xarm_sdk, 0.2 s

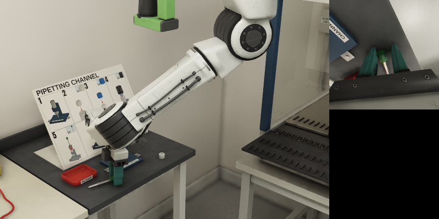R 752 97 16, 2 6 -100, -97 26 0, 32. Base. Camera -357 832 840, 70 -60 -40, -65 -76 0
arm.set_servo_cartesian([752.3, 96.9, 15.5, -180.0, 3.8, -105.0])
arm.set_gripper_position(286)
base.move(0.0, 0.0, 0.0)

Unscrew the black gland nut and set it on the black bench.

arm.set_servo_cartesian([752.3, 96.9, 21.4, -180.0, 3.7, -105.7])
base.move(-0.1, 0.0, 0.0)
